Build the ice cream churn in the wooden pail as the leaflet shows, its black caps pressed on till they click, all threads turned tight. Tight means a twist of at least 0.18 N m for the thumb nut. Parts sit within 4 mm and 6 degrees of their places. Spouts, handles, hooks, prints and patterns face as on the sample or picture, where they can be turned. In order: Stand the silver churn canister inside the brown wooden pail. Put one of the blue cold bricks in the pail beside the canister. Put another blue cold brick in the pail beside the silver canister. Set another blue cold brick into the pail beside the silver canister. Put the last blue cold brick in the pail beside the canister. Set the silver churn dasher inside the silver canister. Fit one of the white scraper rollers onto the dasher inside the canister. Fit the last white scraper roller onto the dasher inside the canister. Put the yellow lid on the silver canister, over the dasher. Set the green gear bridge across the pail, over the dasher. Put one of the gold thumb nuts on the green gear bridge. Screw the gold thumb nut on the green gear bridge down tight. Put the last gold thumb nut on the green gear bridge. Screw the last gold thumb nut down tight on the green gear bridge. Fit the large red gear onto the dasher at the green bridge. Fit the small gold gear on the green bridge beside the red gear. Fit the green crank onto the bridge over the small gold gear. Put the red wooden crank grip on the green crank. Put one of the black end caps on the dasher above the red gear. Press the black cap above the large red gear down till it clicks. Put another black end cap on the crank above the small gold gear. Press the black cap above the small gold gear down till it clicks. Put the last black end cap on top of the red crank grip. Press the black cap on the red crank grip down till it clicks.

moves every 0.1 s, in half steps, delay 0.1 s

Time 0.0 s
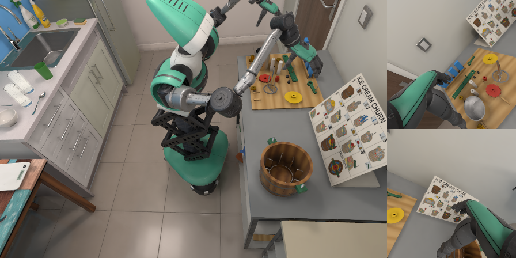C553 R588657429499600500594501467096t515488623i521606624m504606625r487607622l472604602e511653387 L582675545501600500406501534096t515512623i521394624m504394625r487393622l472396602e514683599

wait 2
Li501500500r500511501l500502501
Li502500500m501500500r500542494l502524507
Lm502500500r502564467l506554496
Li502500500r503552448l507561468
Lr502524456l504538454
Ll502512463
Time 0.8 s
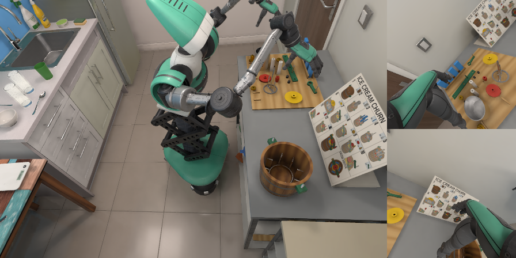C553 R588657429499600500594501467096t515488623i521606624m504606625r487607622l472604602e511653387 L582675545501600500406501534096t515512623i523395624m506394625r489457592l477449598e514683599

Lr500500495l500500483
Lr500499495l501500494
R494500494 L499502501500502500500r500499496
R484500487 L497508503500508500500
R467498474e473498465 L496518504500516500500
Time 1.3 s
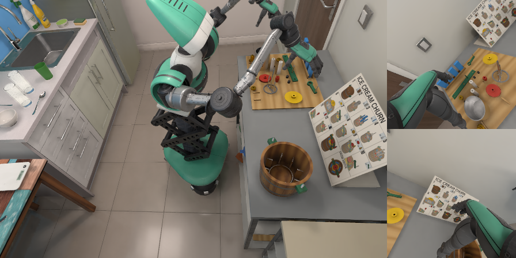C553 R588657429499600500594501467096t515488623i521606624m504606625r487607622l472604602e511653387 L582675546501600500406501534096t515512623i524395624m506394625r490460567l479461560e514683599

R449498458e456494445 L493526507501524499500
R436498446e443498436 L490542507500528497500
R429500441e431494436 L490560507499526499500
R427498440 L493572507500520500500
R427500440 L497580506
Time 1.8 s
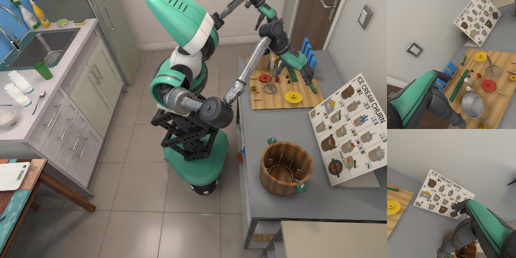C553 R575657418500600500594500467096t515488623i521606624m504606625r487607622l472604602e500652375 L581684547502600500414502551096t515512623i524395624m506394625r490460567l479461559e510692599

R429500439 L499580501500504500500
R429498439 L499578499500502500500
R429498439 L499566499
R427498440 L500552500
R427500440 L500534500
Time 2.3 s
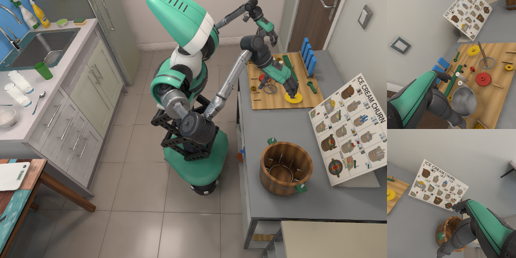C553 R558657403500600500594500467096t515488623i521606624m504606625r487607622l472604602e482656362 L580703548501600500417501556096t515512623i524395624m506394625r490460567l479461559e501705596

R429500439 L499520501
R429498439 L499508501
R430498440
R430498440
R429500439
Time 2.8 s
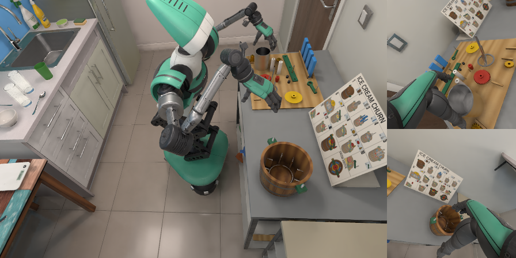C553 R540657387500600500594500467096t515488623i521606624m504606625r487607622l472604602e463661355 L580708548502600500417501556096t515512623i524395624m506394625r490460567l479461559e498707595

R429500439
R427498440
R427498440
R429498439
R431500441500502500500
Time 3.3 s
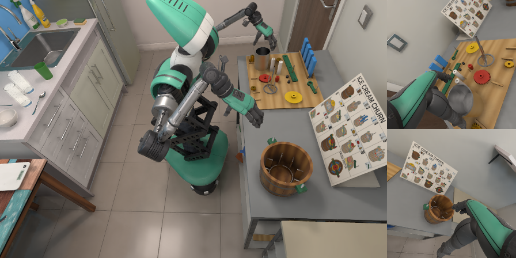C553 R522657372500600500594500467096t515488623i521606624m504606625r487607622l472604602e441666354 L580708548502600500417501556096t515512623i524395624m506394625r490460567l479461559e499707595

R433500443
R441500451
R453498460
R470498473
R484498485
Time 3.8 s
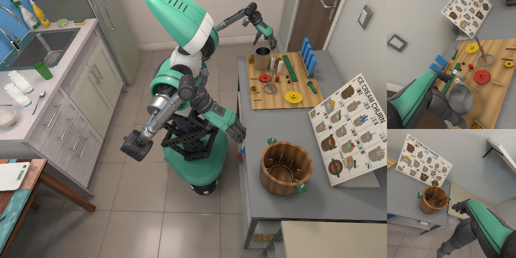C553 R506657359500600500594500466096t515488623i521606624m504606625r487607622l472604602e425669359 L580708548502600500417501556096t515512623i524395624m506394625r490460567l479461559e499707595

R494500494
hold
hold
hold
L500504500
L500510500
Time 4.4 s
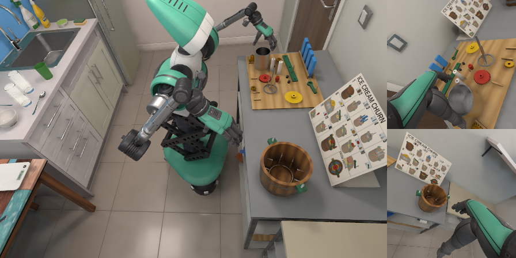C553 R504657357500600500594500466096t515488623i521606624m504606625r487607622l472604602e423669359 L580708548502600500417501556096t515512623i524395624m506394625r490460567l479461559e499707595

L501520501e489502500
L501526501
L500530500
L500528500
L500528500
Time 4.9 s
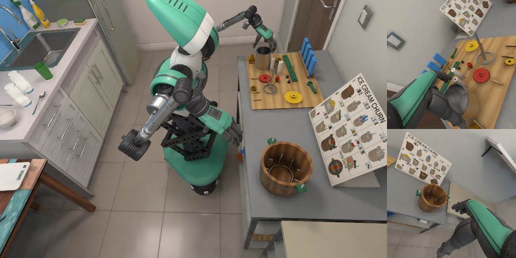C553 R504657357500600500594500466096t515488623i521606624m504606625r487607622l472604602e423669359 L581713548502600500417501556096t515512623i524395624m506394625r490460567l479461559e496708595

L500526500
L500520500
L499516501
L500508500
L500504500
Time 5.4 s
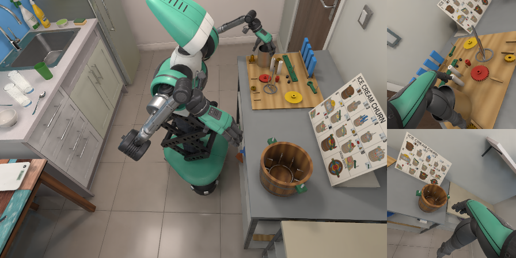C553 R504657357500600500594500466096t515488623i521606624m504606625r487607622l472604602e423669359 L581719548501600500417501556096t515512623i524395624m506394625r490460567l479461559e493711594

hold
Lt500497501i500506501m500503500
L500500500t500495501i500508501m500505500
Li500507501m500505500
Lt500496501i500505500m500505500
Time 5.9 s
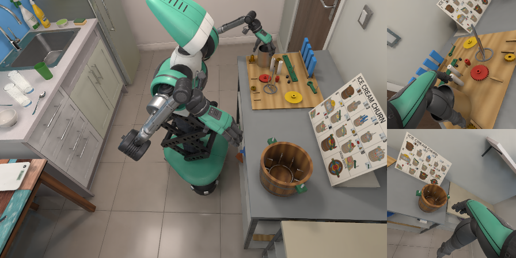C553 R504657357500600500594500466096t515488623i521606624m504606625r487607622l472604602e423669359 L581720548502600500417501556094t515509624i524402625m506397625r490460567l479461559e493711594

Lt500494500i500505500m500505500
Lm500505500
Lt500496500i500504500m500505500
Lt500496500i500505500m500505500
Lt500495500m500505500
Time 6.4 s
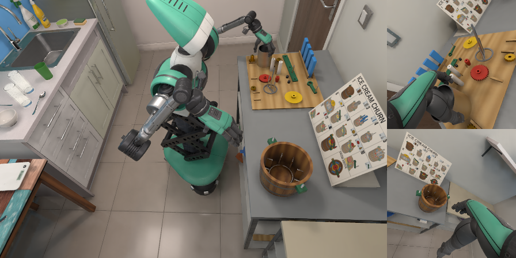C553 R504657357500600500594500466096t515488623i521606624m504606625r487607622l472604602e423669359 L581720548502600500417501556080t515502624i524408625m506405625r490460567l479461559e493711594

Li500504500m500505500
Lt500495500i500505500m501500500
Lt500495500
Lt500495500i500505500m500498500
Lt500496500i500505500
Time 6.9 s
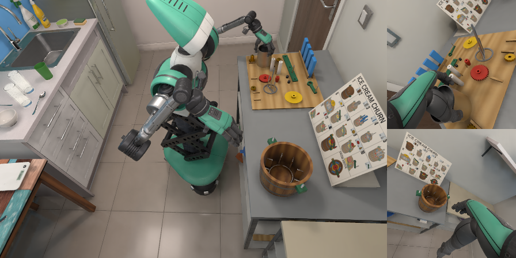C553 R504657357500600500594500466096t515488623i521606624m504606625r487607622l472604602e423669359 L581720548502600500417501556068t515494624i524416625m507407625r490460567l479461559e493711594

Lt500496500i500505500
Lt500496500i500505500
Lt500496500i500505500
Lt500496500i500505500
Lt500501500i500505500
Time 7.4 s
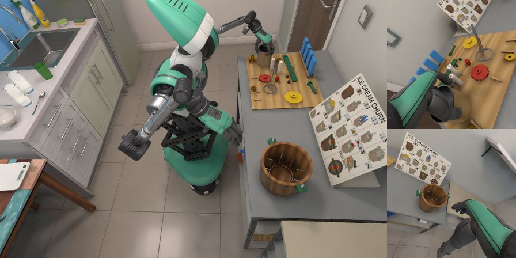C553 R504657357500600500594500466096t515488623i521606624m504606625r487607622l472604602e423669359 L581720548502600500417501556059t515489624i524423626m506407625r490460567l479461559e493711594

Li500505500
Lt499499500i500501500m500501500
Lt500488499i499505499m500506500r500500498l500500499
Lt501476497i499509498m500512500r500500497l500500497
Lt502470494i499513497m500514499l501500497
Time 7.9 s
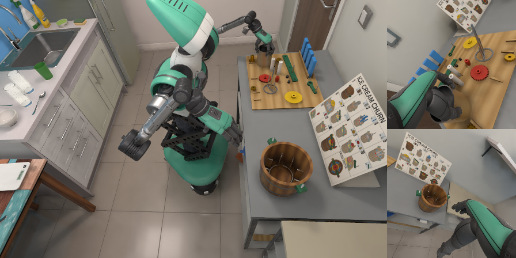C553 R504657357500600500594500466096t515488623i521606624m504606625r487607622l472604602e423669359 L581720548502600500417501556052t515485624i524428625m506409625r490460566l479461559e493711594

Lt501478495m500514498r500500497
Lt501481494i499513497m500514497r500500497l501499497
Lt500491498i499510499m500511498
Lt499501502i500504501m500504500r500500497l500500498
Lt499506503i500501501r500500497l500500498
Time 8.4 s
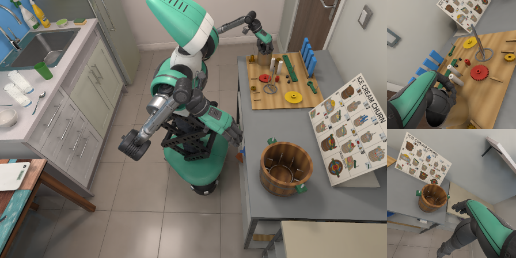C553 R504657357500600500594500466096t515488623i521606624m504606625r487607622l472604602e423669359 L581720548502600500417501556004t517456619i522445622m506428623r490460561l479460554e493711594

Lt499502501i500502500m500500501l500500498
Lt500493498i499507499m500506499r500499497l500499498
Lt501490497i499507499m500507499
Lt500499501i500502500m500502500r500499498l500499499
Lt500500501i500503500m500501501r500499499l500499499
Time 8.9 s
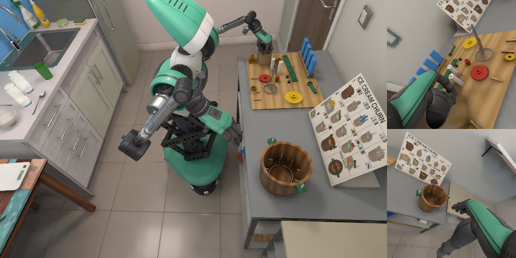C553 R504657357500600500594500466096t515488623i521606624m504606625r487607622l472604602e423669359 L581720548502600500417501556002t516457620i522448624m506432623r490459557l479460552e493711594

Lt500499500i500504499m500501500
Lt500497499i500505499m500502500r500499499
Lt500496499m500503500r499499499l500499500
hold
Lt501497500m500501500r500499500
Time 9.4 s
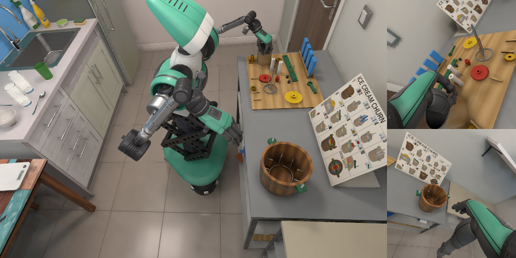C553 R504657357500600500594500466096t515488623i521606624m504606625r487607622l472604602e423669359 L581720548502600500417501556002t515458621i523449624m507433624r490458556l478458551e493711594

L500496500t500512504i502488504m500490502r500500502l500501501
L500490500t500534505i502464504m500473503r500502506l501502505
L500484500t500549502i501451501m500463501r500503506l501502505
L500478500t500542498i500463498m500470499r500501507
L500474500t500525496i498477495
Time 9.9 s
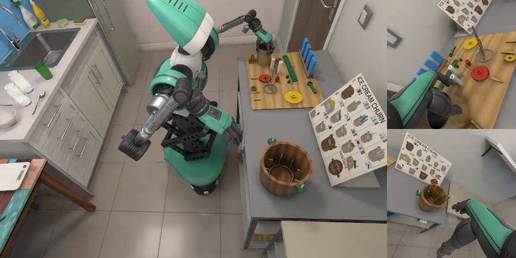C553 R504657357500600500594500466096t515488623i521606624m504606625r487607622l472604602e423669359 L581718548502600500417502556075t515496627i526409628m507403627r490460562l479460555e494710594

L499474501r500500502l500500502
L501474504500498500500r500500502
L504476510500494500500r500500501
L509484514500490500500l500500502
L512492520500486500500
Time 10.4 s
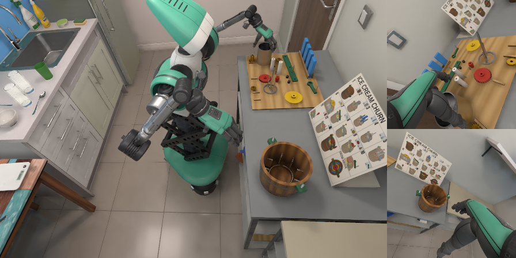C553 R504657357500600500594500466096t515488623i521606624m504606625r487607622l472604602e423669359 L581712549502600500416502554096t515512623i524394624m507393625r490460566l478460558e497708595

L512496522500486500500
L512498525500484500500l501501501
L510500524500484500500
L510500524500484500500
L512500522500486500500
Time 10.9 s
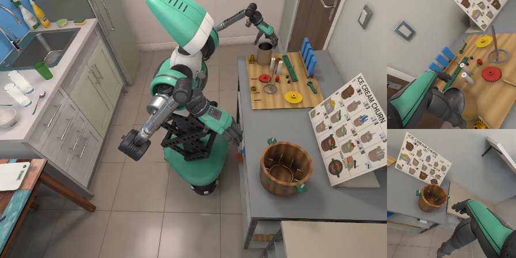C553 R504657357500600500594500466096t515488623i521606624m504606625r487607622l472604602e423669359 L584711555502600500410502543096t515512623i524394624m507393625r490460566l479461560e497708595

L510500521500486500500
L509500517500488500500
L507500513500492500500
L504500507500496500500
L501498504
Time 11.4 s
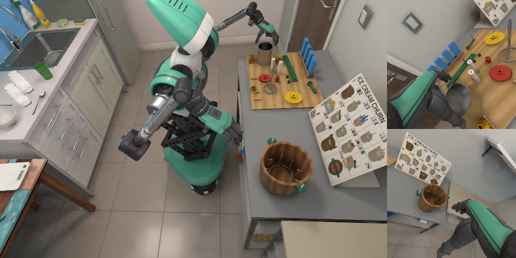C553 R504657357500600500594500466096t515488623i521606624m504606625r487607622l472604602e423669359 L586711559502600500406502534096t515512623i524394624m507393625r490460566l479461560e497708595

hold
hold
L500500500
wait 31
L500506500
L501512501500498500500
L500520503
L499524501
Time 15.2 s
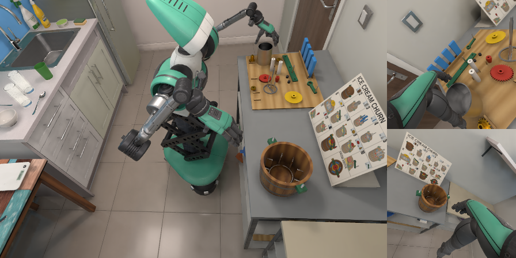C553 R504657357500600500594500466096t515488623i521606624m504606625r487607622l472604602e423669359 L587712560502600500406502533096t515512623i524394624m507393625r490460566l479461560e496708595

L500528500
L500526500
L500522500
L500516500
L500510500
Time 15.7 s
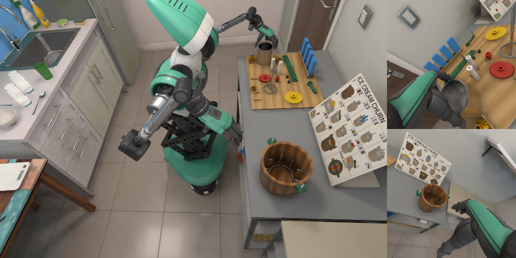C553 R504657357500600500594500466096t515488623i521606624m504606625r487607622l472604602e423669359 L587718560502600500405502532096t515512623i524394624m507393625r490460566l479461560e493711594

L500506500
hold
hold
Lt500493502i500507502m500503500
Lt500490502i500509502m500509500
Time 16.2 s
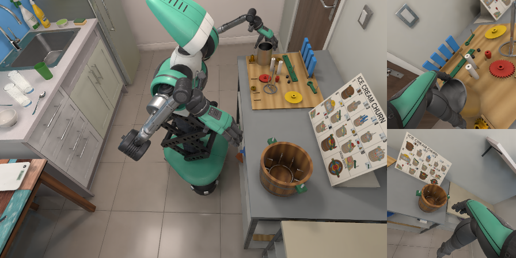C553 R504657357500600500594500466096t515488623i521606624m504606625r487607622l472604602e423669359 L587720560502600500405502532096t515512623i524394624m507393625r490460566l479461560e493711593

Li500508501m500511500
Lt499500500i500499500m500505500
Lt499500500i500499500m499500500
Lt500488502i500505501m500503500r500500499l500500499
Lt501475502i499513502m500510500r500500497l500500497
Lt501468501i499516502m500515500l501500497
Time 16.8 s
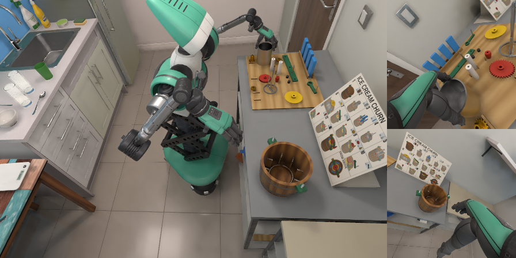C553 R504657357500600500594500466096t515488623i521606624m504606625r487607622l472604602e423669359 L587720560502600500405502532089t515506625i524400626m506402625r490460566l479461560e493711593

Lr500500497
Lt501471500i499516501m500515499r500500497l501499497
hold
Li499515502m500515499r500500497
Lr500500497l500500498
hold
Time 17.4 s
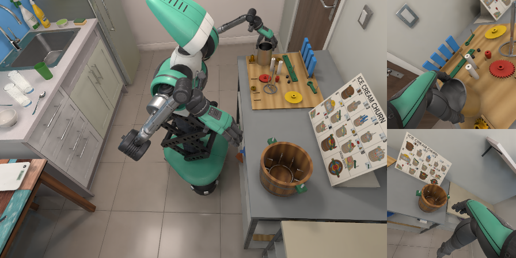C553 R504657357500600500594500466096t515488623i521606624m504606625r487607622l472604602e423669359 L587720560502600500405502532084t515502625i524403626m506404625r490460560l479460554e493711593

Lt501472500r500499497l500500498
hold
L500492500
L500482500t501471500r500499499l500499499
L500460500e516480510
L500438500
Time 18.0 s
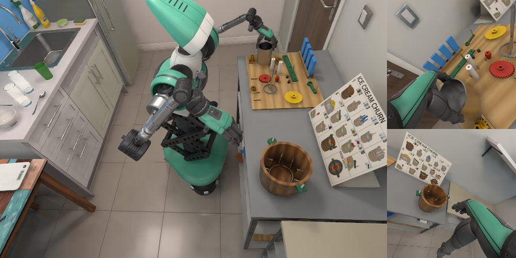C553 R504657357500600500594500466096t515488623i521606624m504606625r487607622l472604602e423669359 L587719560502600500405502532084t515502625i524403626m506404625r490459557l479460552e493711594

L500418500t501473501r499499499l500499499
L500410500
L500408500
L500410500
L499408501t501471500r500499500
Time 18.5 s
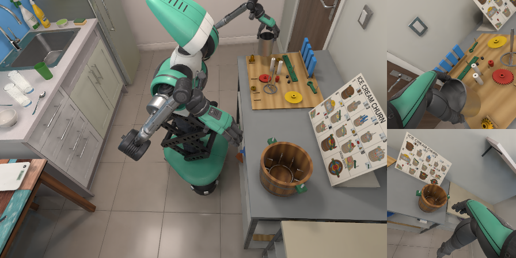C553 R504657357500600500594500466096t515488623i521606624m504606625r487607622l472604602e423669359 L587700560502600500405502532084t515503625i524403626m506404625r490458556l478458551e502703597

L499408501
L500410500
L500414500
L500424500
L500440500t501472501i499513502m500513500
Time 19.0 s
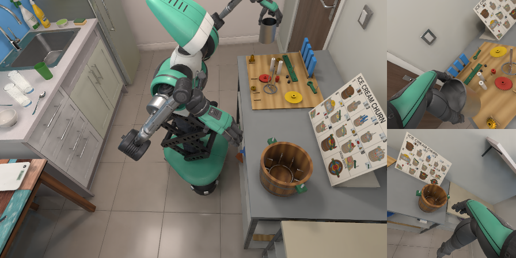C553 R504657357500600500594500466096t515488623i521606624m504606625r487607622l472604602e423669359 L587678560502600500405502532084t515502625i524403626m506404625r490457556l478458551e511690599

L500458500
L500476500t501473501
L500488500
Lt501471500i499515501m500515499
hold
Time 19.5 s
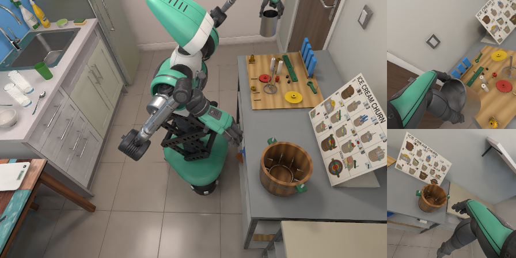C553 R504657357500600500594500466096t515488623i521606624m504606625r487607622l472604602e423669359 L587669560502600500405502532084t515502625i524403626m506404626r490457556l478458551e514682599

hold
hold
Lt501473501i499513502m499514500
B502494496
Lt501474501 B507483490
B512469482
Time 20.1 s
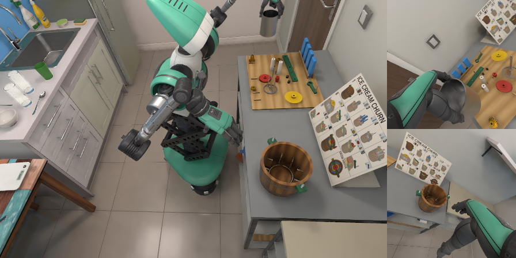C553 R504657357500600499594500466096t515488623i521606624m504606625r487607622l472604602e423669359 L587669560502600499405502533084t515502625i524403626m506404626r490457556l478458551e515682599

Lt501471500i499514501m500514499 B516457475
B519447468
B521440464
B522437462
Lt501473501i499513502 B522436462
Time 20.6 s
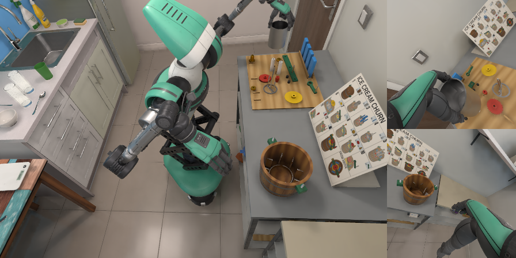C553 R492657329500600500591500458096t515488623i521606624m504606625r487607622l472604602e412669339 L593669524501600499409502541083t515502625i524403625m506404626r490457556l478458551e525683570

Lt501474501m500513499 B522438463
Lt501475501 B520443466
Lt501474501 B518451471
Lt501473501 B514461477
B510473484
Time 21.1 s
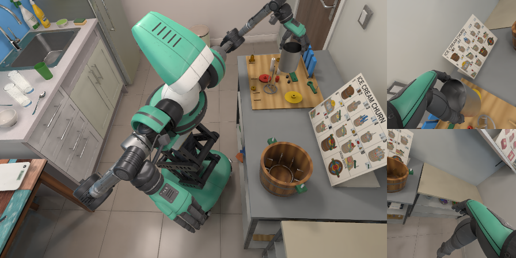C553 R472657294500600500585500447096t515488623i521606624m504606625r487607622l472604602e393669315 L596668475501600500414501552084t515502625i524403626m506404626r490457556l478458551e534682529

B505486491
hold
hold
hold
Lt501472500i499514501m500514499
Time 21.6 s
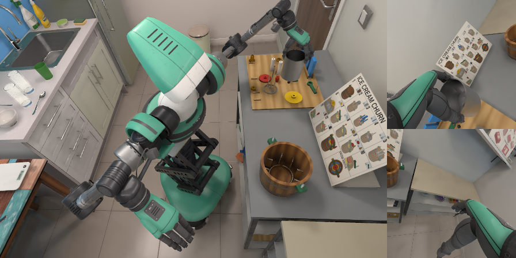C553 R466657287500600500583500444096t515488623i521606624m504606625r487607622l472604602e388669309 L596669464501600499416502554084t515502625i524403626m506404626r490457556l478458551e535682519

hold
hold
Lt500474501i499513502m500513500
Lt500476501i499512502m500512500
hold
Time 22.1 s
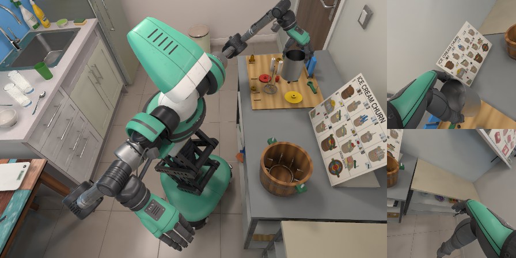C553 R466657287500600500583500444096t515488623i521606624m504606625r487607622l472604602e388669309 L596669464501600499416502554083t515502625i524403625m506404626r490457556l478458551e535682519

hold
L499484499t501474501i499513502m500513500
L497470494t501473501i499514502m500514500
L493462470500502500500t501472500m500515499
L484468439t501471500
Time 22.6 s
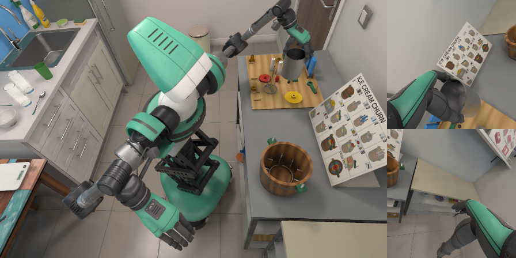C553 R466657287500600500583500444096t515488623i521606624m504606625r487607622l472604602e388669309 L595666463501600499416502554084t515502625i524403626m506404626r490457556l478458551e536680519

L475484408500504500500m500514499
L469502391500506500500i499514501
L468512384500508500500
L469512383499506499500
L469512383499506499500
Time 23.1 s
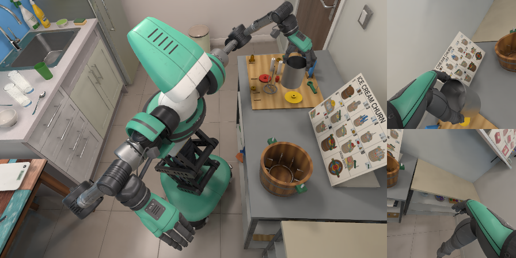C553 R466657287500600500583500444096t515488623i521606624m504606625r487607622l472604602e388669309 L590664442501600500418501558083t515502625i524403626m506404626r490457556l478458551e540668517

L469512383499506499500
L469512383499506499500e522426454
L469512383497506500500e523428445
L467512382497508500500e525430435
L469510383497508500500
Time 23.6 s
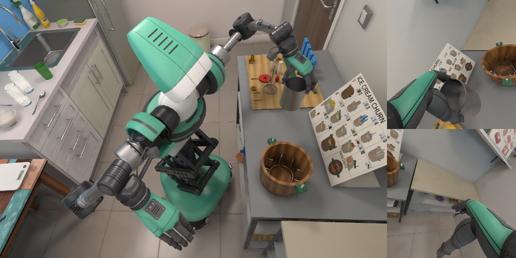C553 R466657287500600500583500444096t515488623i521606624m504606625r487607622l472604602e388669309 L582668413501600500421501562083t515502625i524403625m506404626r490457556l478458551e545649507

L469510383497506500500
L469512383497506500500
L469512383499506499500
L469514383499506499500e514458399
L470524384499506499500
